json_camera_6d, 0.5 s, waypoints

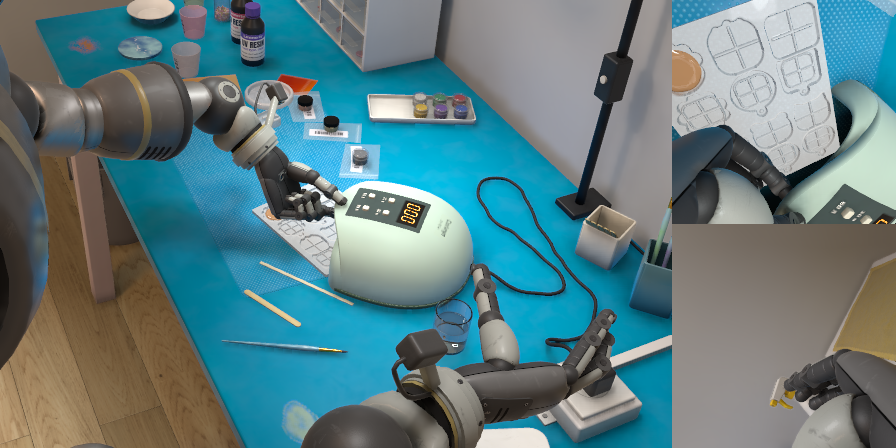R 154 57 701, 27 -70 66, 93 37 1, 81, tips 13 -10 103, 18 89 104, 3 90 105, -11 90 102, -24 88 86. L 4 -26 1210, 89 32 -31, 5 -77 -64, 0, tips 12 -33 103, 15 -51 105, 5 -38 53, -9 -36 47, -18 -35 43. Camera 824, 6 -77 -64
{"right": {"position": [0.154, 0.057, 0.701], "rotation": [0.251, -0.613, -0.749, 0.929, 0.369, 0.009], "gripper": 0.081, "thumb": [0.013, -0.010, 0.103], "index": [0.018, 0.089, 0.104], "middle": [0.003, 0.090, 0.105], "ring": [-0.011, 0.090, 0.102], "little": [-0.024, 0.088, 0.086]}, "left": {"position": [0.004, -0.026, 1.210], "rotation": [0.448, -0.553, 0.703, 0.054, -0.768, -0.638], "gripper": 0.000, "thumb": [0.012, -0.033, 0.103], "index": [0.015, -0.051, 0.105], "middle": [0.005, -0.038, 0.053], "ring": [-0.009, -0.036, 0.047], "little": [-0.018, -0.035, 0.043]}}

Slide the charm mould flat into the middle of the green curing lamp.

{"right": {"position": [0.154, 0.057, 0.701], "rotation": [0.250, -0.613, -0.749, 0.929, 0.369, 0.008], "gripper": 0.081, "thumb": [0.013, -0.010, 0.103], "index": [0.018, 0.089, 0.104], "middle": [0.003, 0.090, 0.105], "ring": [-0.011, 0.090, 0.102], "little": [-0.024, 0.088, 0.086]}, "left": {"position": [0.005, -0.028, 1.208], "rotation": [0.448, -0.553, 0.703, 0.055, -0.767, -0.639], "gripper": 0.000, "thumb": [0.015, -0.049, 0.096], "index": [0.016, -0.034, 0.098], "middle": [0.005, -0.038, 0.053], "ring": [-0.009, -0.035, 0.047], "little": [-0.018, -0.035, 0.043]}}
